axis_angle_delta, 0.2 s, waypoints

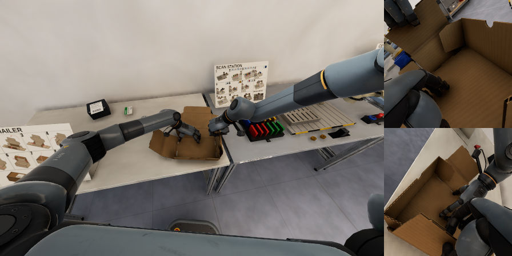R 538 -104 136, 20 -25 -95, 11 97 -24, 0, tips 18 31 107, 24 45 107, 6 45 63, -14 43 56. L 575 52 16, 1 -4 -100, -3 100 -4, 96, tips 16 13 122, 29 -105 124, 6 -103 124, -18 -107 121. Base. Head 4 50. Camera 124 5 666, 65 4 -76, 6 -100 0

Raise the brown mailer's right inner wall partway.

right position: 0.2 -0.5 -0.1; rotation: 0.95 0.07 0.31 1.6; thumb: 0.0 0.0 -0.1; index: 0.0 0.0 -0.1; middle: 0.0 0.0 0.0; ring: 0.0 -0.1 0.1
left position: -0.3 0.1 -1.2; rotation: 0.61 0.78 -0.13 1.1; gripper: 9.6; thumb: 0.1 -0.2 0.1; index: 0.0 0.0 0.0; middle: 0.0 -0.4 0.1; ring: 0.0 0.0 0.0
base: 0.0 0.0 0.0
